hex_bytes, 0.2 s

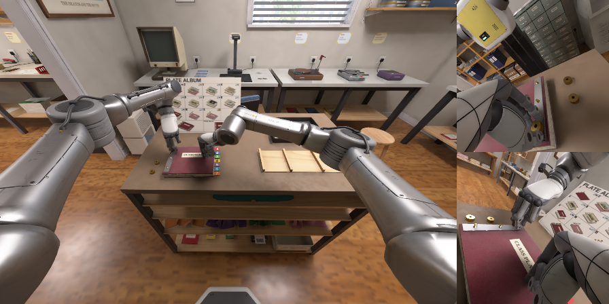R -109 474 496, -19 98 0, -63 -12 76, 0, tips 22 47 87, 19 50 134, 7 47 80, -11 44 72. L -260 463 550, 2 100 1, -37 0 93, 12, tips 16 -35 134, 27 -64 136, 7 -62 136, -11 -47 60. Base. Head 0 42. Camera 516, 0 67 74, 100 0 0

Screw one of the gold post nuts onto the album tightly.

800800800800800800FFF80080080080080F80E8008008008008008008028007FB805809579E1A80C81D7F680B7CA8058007CC80D8008008007FF7FF803800800
